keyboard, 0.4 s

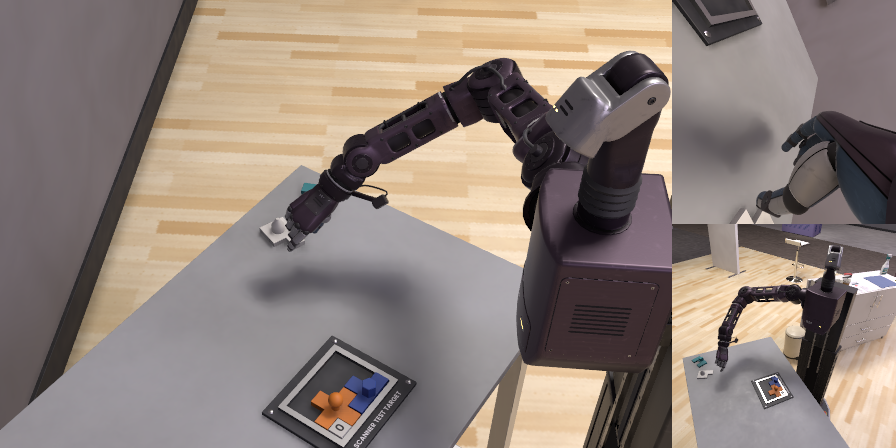R -72 1197 1206, -29 92 25, -67 0 -74, 34, tips 13 8 104, 13 71 106, 5 36 62, -8 34 55, -18 33 50. Base. Camera 1282, -1 69 72, 100 1 0

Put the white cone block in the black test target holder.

> a24 f9 w64 i7 e3 j7 x1
